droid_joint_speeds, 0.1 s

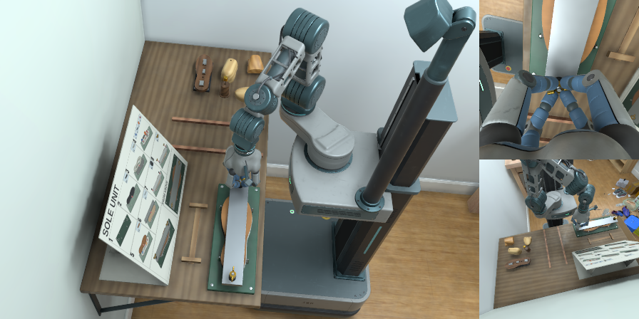R joints 47 -106 6 123 0 51 92, 334 141 81, 0 0 -100, 83 -56 0, 10, tips 0 -15 156, 16 0 156, 0 15 155, -16 0 156. Torso joints 575. Base. Camera 364 986 1357, -1 -58 -81, -100 -7 7

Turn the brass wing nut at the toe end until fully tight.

[-0.05, 0.04, -0.03, 0.03, 0.00, 0.00, -0.48, 1.00, 0.000, 0.000, 0.000, 0.000, 0.000, 0.000, 0.000, 0.000, 0.000, 0.000, 0.000, 0.000, 0.000, 0.000, 0.000, 0.00]
